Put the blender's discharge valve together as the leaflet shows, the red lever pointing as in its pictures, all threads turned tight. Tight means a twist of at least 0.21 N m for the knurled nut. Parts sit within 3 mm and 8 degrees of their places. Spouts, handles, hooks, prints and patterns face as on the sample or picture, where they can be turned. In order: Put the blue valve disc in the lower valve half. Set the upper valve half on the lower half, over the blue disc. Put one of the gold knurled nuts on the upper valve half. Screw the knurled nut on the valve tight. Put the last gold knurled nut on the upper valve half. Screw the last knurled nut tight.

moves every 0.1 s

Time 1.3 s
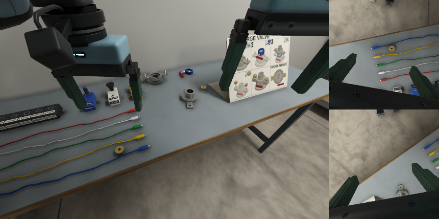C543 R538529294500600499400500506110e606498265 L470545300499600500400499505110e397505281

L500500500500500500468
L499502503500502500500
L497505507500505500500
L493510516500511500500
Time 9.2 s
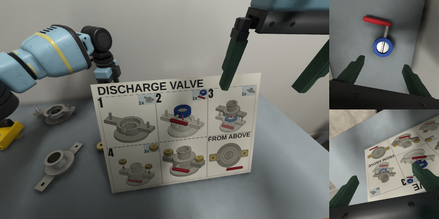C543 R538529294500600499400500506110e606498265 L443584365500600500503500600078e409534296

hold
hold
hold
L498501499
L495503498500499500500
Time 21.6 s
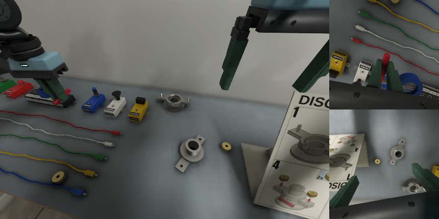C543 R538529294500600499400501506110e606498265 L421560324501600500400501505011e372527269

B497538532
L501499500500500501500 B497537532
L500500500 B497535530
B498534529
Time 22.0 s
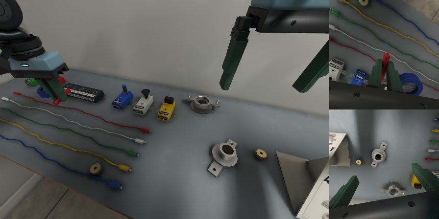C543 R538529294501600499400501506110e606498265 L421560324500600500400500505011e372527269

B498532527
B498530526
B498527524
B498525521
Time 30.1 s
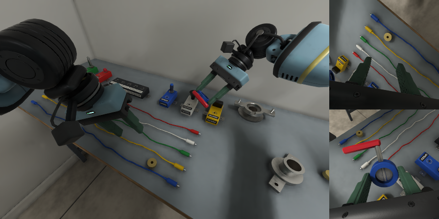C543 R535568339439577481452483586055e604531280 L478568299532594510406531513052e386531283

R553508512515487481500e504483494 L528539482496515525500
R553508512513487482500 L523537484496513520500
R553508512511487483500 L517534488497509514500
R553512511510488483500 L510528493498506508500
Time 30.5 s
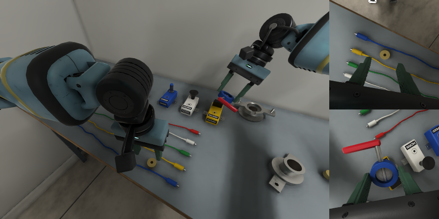C543 R558572344465593489431483571055e606525278 L488584292503600502405503530052e409532296

R553512512509489485500 L505519497499503504500
R554514512507490486500 L502510499
R554515512505491487500 L501504500
R550514511505492488500e504500497 L500501500
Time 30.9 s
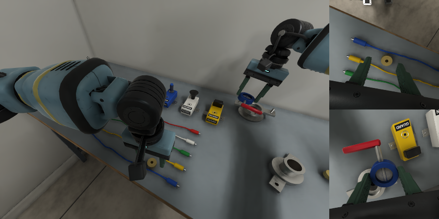C543 R581577349486599496419491558055e608526277 L489589292499600501405499532052e413534297

R544512510504492489500
R534509507503494492500
R522507505502496494500
R512503503
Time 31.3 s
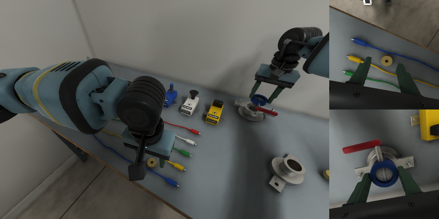C543 R596582353499600500413499550055e609527276 L489589291500600501405499532052e413534297

R505501501
R501500500
hold
hold
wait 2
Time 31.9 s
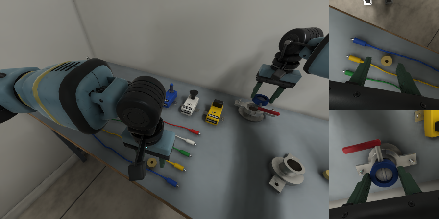C543 R597582353500600500413500549055e609527276 L489589291500600501405499532052e413534297

R498499500
hold
hold
hold
R500502501 L499501502
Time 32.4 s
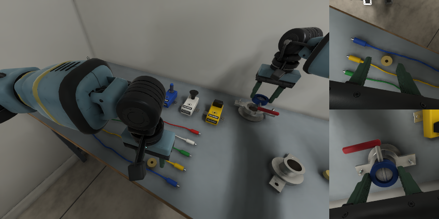C543 R597582353500600500413500549055e609527276 L489589291500600501405499532052e413534297

R500505501 L498504505499500500500
R500508501 L498509507
R500511501 L498515508e496507500
R500514501 L498520506e497508500
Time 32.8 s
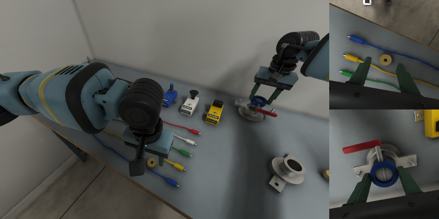C543 R597585353500600500413500549055e609528277 L488593294500600500405500532052e412536297

R500515501 L498522504e497511500
R499513501 L499520502e497510500
R500513500 L500516501
R500510500 L500510500
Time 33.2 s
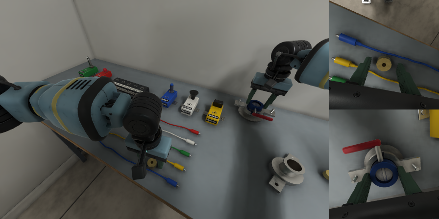C543 R597591354500600500413500549055e609531277 L488601295500600500405500532052e412540297

R500507500 L500505500
R500505500 L500501500500499499500
L500500500
L500500500500500500500
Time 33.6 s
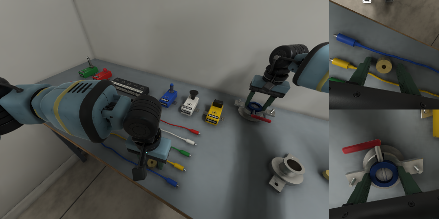C543 R597593354500600500413500549055e609532277 L488603295500600500405500532052e411541297

hold
hold
hold
R500502500500500500515 L500500500500500500466
hold
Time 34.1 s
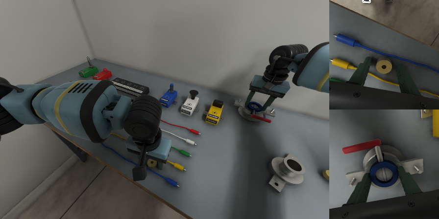C543 R597593354500600500413500549055e609532277 L488603295500600500405500532047e411541297

hold
hold
R500499500
hold
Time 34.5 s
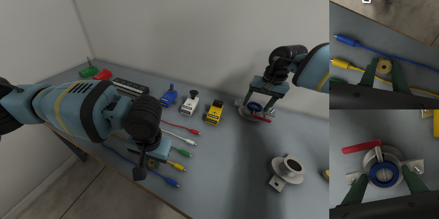C543 R597594354500600500413500549070e609532277 L488603295500600500405500532029e411541297

R500497500 L500498500
R500493500 L500494501500499500500
R500487497500503500500 L497487504500496500500
R500482492500507500500 L493480509500490500500
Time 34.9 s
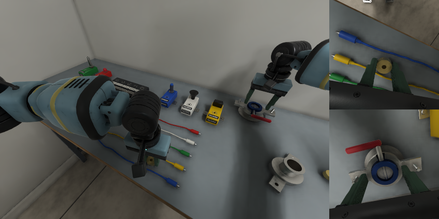C543 R597590353500600500415500552070e609531277 L487599296500600500404500528029e411540297

R499479483500514500500 L488475515500482500500
R497479473500523500500 L484472523500474500500
R497484463500532500503e527485471 L480471528500468500500e483484491
R497491456500538500500e529487467 L477472532500464500500e483484491
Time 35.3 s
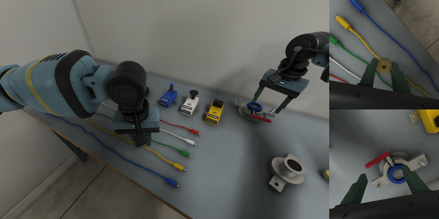C543 R596582340501600500440500580073e618525268 L480587307501600500401501487029e405534294

R497496452500542501500 L475476534499461500500e484486492
R496499450499544501500 L474481536499459500500
R496500448499545501500 L473486538500457501500
R496500447499546501500 L471492540500455501500
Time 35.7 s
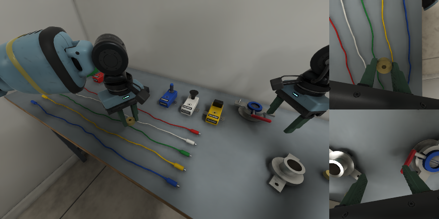C543 R594581319500600500500500600073e630524252 L468579322501600499427500432029e399530291

R496500447499546501500 L470496541500453500500e492496495
R496501448499545501500 L470499542500452500500
R496501451500543500500 L470499542500453501500
R497501457499538500500 L471501542500453501500
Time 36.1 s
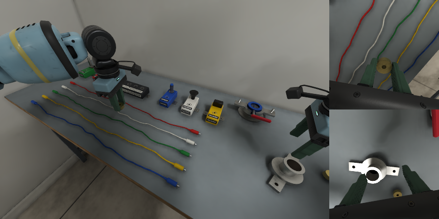C543 R593582297500600501560499580073e639528236 L455579340500600499489499401029e397529290

R498500467499529501500e509514477 L473501539501456500500
R499500478499520501500e506514485 L476501534501461500500e506498503
R500500487499512500500 L481500527500469500500
R500500495 L488499518500480501500
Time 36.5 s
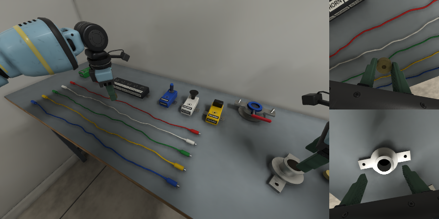C543 R593581289500600500579500561073e642532229 L445579353501600500541500409029e399529291

R500500499500501500500 L493500510500489501500
L497500504
L499500501501499500500
hold
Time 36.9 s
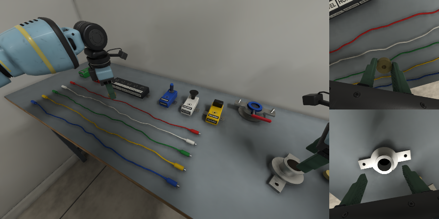C543 R593581289500600500579500561073e642533229 L444579355500600501547501412029e400529292

L500500500500500500500
hold
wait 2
R501500500
hold
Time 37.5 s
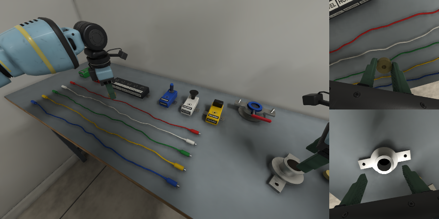C543 R593581289500600500579500561073e642533229 L444579355500600501547501412029e400529292

hold
hold
R500504500
R500508500
R499515500
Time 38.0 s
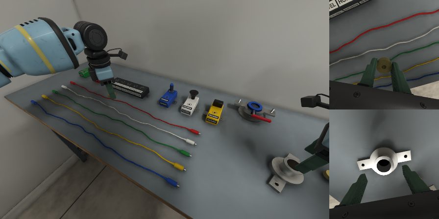C543 R593584289500600500579500561073e642533229 L444579355500600501547501412029e400529292

R499520501500501500500
R500523501
R500524501500501500500
R500520500
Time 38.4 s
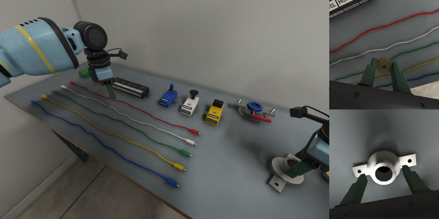C543 R593594289500600500580500560073e642535229 L444579355500600501547501412029e400529292

R500515500
R500509500
R500505500
hold
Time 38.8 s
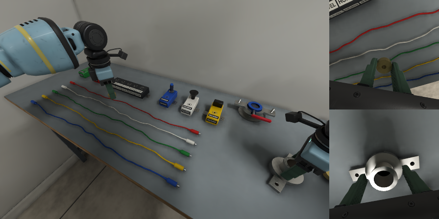C543 R593597289500600500580500560073e642536229 L444579355500600501547501412029e400529292

hold
R500499500500500500467
hold
hold
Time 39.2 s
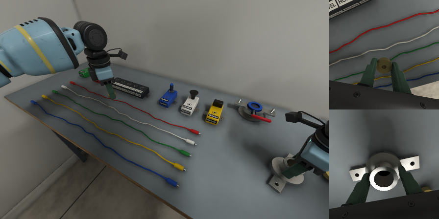C543 R593597289500600500580500560051e642537229 L444579355500600501547501412029e400529292

hold
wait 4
R500496501
R500490501500499500500
R500478504500497500500
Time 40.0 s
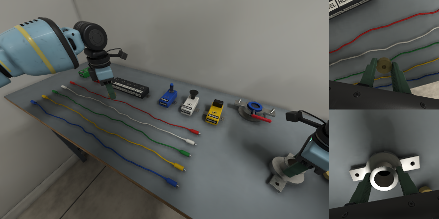C543 R593596289500600499580501560050e642536229 L444579355500600500547500412029e400529292

R500468507500494500500
R500456512501490500500e496484508
R501451516501486500500e494481512
R501449519500484500500e494480513
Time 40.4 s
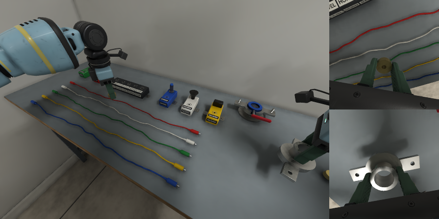C543 R593579294500600500570500571050e640531233 L444579355500600501547501412029e400529292

R502450519500483500500e491481517
R502449520501483500500e490480517
R501450520501482500500e488480519
R501450520500482500500e486477519
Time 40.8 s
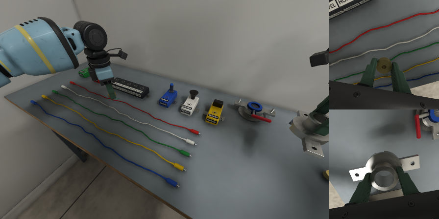C543 R593559303499600500549501587050e636522240 L444579355500600501547501412029e400529292

R501451520500483499500
R501450520501483499500
R501450520501482500500
R502451521500482500500
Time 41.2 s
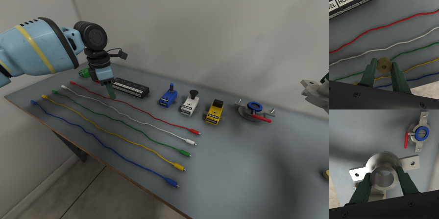C543 R594538311500600499525501597050e629513249 L444579355500600501547501412029e400529292

R502456521500481500500e476476519
R501467523501479500500e476476516
R502480525501477500500e478483516
R502499527500476499500e482494516
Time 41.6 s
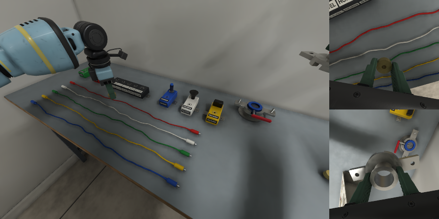C543 R595524321499600500494500600050e619504256 L444579355500600501547501412029e400529292

R502517528500476499500
R502532527500477500500
R502540525500478500500
R502544524500479500500
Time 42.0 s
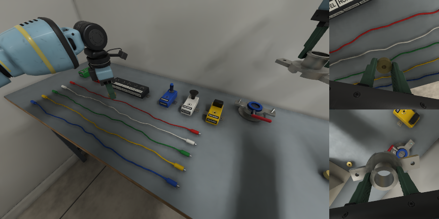C543 R595536333500600499460501592050e616509263 L444579355500600501547501412029e400529291

R502544524501479500500
R502544524501479500500
R502544523500479500500
R501545523500479500500e491518515
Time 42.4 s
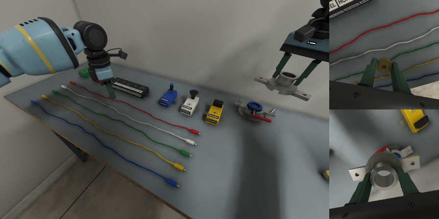C543 R596556343500600500434500575050e614518270 L444579355500600501547501412029e400529292

R501543523500480500500e488517516
R501538520500482499500e488517514
R501532516500485499500e489517513
R501521512500489500500e491511508 L500499499
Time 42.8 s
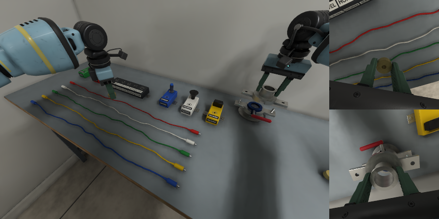C543 R597574352500600499416500555050e609526276 L444579355500600501547501412029e400529291

R501512507500493500500e493505506
R500503503501497500500
hold
hold
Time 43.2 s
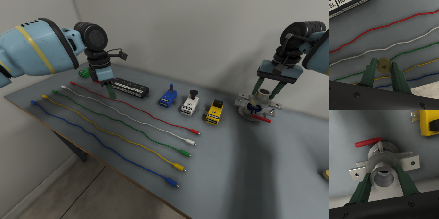C543 R597578354500600500413500549050e608528277 L444579355500600501547500412029e400529292

hold
hold
hold
R500499500
R500501500
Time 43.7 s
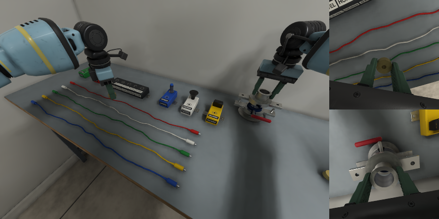C543 R597578354500600500413500549050e608528277 L444579355500600501547500412029e400529292

R499504500
R499506499
R499507499
R500508499
